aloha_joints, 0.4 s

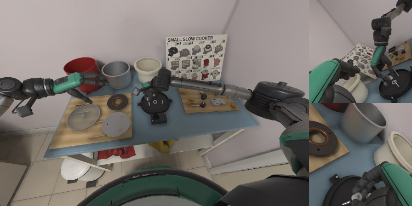R joints 66 40 -79 112 39 -68 55, 480 -44 79, 0 0 -100, 94 34 0, 6, tips 16 36 124, 24 57 125, 7 58 125, -10 42 56, -22 41 51. L joints 14 59 -10 109 122 -55 -63, 446 178 192, 20 -55 -81, -27 76 -59, 96, tips 15 12 123, 21 -106 124, 4 -106 125, -13 -107 122, -28 -104 102. Torso joints 315. Base. Head -9 48. Camera 102 -13 514, 61 -10 -79, -16 -99 1
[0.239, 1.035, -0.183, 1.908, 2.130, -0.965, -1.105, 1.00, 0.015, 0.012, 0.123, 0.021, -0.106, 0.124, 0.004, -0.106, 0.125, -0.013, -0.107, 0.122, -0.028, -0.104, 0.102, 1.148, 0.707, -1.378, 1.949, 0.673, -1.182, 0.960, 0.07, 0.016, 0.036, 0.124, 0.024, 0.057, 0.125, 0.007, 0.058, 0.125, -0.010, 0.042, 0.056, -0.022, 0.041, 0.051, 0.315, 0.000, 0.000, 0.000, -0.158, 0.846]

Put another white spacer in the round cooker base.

[0.239, 1.035, -0.183, 1.907, 2.130, -0.966, -1.105, 1.00, 0.015, 0.012, 0.123, 0.021, -0.106, 0.124, 0.004, -0.106, 0.125, -0.013, -0.107, 0.122, -0.028, -0.104, 0.102, 1.110, 0.731, -1.392, 1.978, 0.591, -1.145, 0.997, 0.00, 0.018, 0.049, 0.119, 0.022, 0.050, 0.123, 0.006, 0.052, 0.122, -0.010, 0.042, 0.057, -0.021, 0.041, 0.051, 0.315, 0.000, 0.000, 0.000, -0.157, 0.846]
